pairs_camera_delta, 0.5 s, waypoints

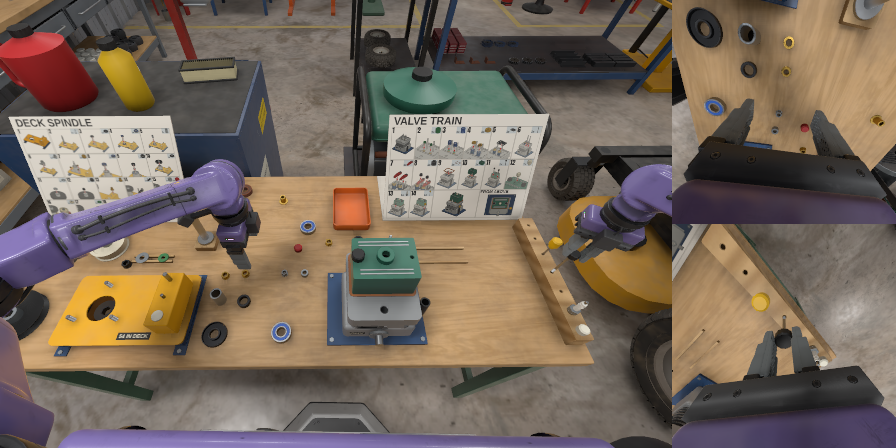R 549 64 674, 0 59 81, 87 39 -29, 24. L -206 55 687, 0 60 80, -1 -80 60, 80. Base. Camera 715, 0 -60 -80

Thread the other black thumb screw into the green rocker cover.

R: position x=-83 y=-37 z=-72 rotation rx=-0.5 ry=-15.4 rz=-20.8 grip=-24 | L: position x=+0 y=+0 z=+0 rotation rx=+0.2 ry=+0.0 rz=+0.1 | base forward=+0 left=+0 turn_left=+0.0
